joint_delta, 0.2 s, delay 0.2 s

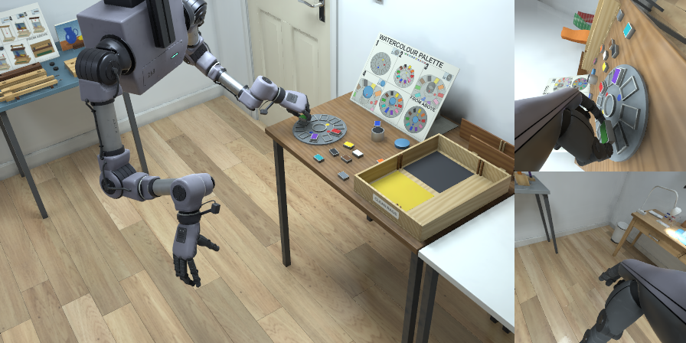R joints 1 13 107 -11 -97 96, 439 -401 128, 25 23 -94, -1 -97 -24, 96, tips 15 -12 123, 26 105 124, 5 106 125, -16 106 122, -40 102 103. L joints -35 30 99 -37 -33 41, 311 505 46, 11 56 -82, -99 2 -11, 20, tips 14 -21 125, 22 -67 126, 5 -45 64, -12 -42 57, -28 -39 52. Torso joints 634. Base. Camera 1190 -1264 1307, -43 67 -61, 87 48 -8

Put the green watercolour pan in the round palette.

R500499500499500500500t500500500i500500500m500500500r500500500l500500500 L490505489479514529485t501491499i499508498m500500500r500500500l500501501 B500500500
